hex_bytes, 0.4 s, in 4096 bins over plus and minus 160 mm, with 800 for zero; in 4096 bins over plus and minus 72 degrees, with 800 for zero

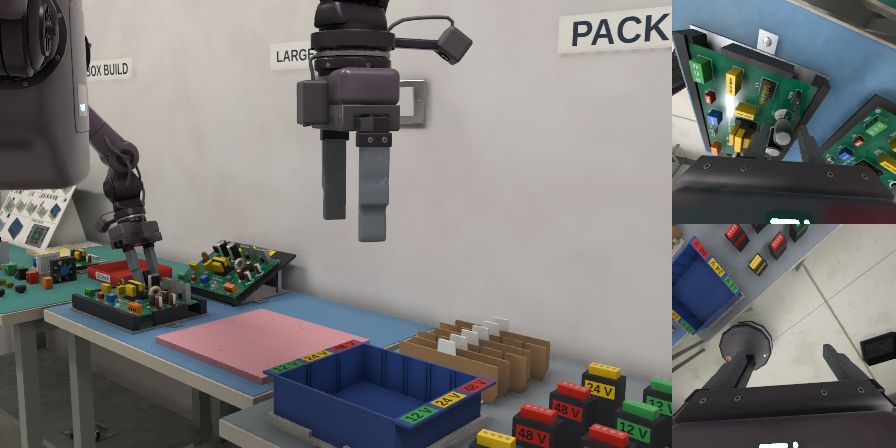R 14 87 597, 0 100 0, 24 0 -97, 110. L -419 359 1521, 29 93 -24, 50 7 86, 39. Base. Camera 409, 0 16 99, 100 0 0

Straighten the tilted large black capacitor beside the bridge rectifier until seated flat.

8008008008008008000008047FE7FF800800800D51800800800
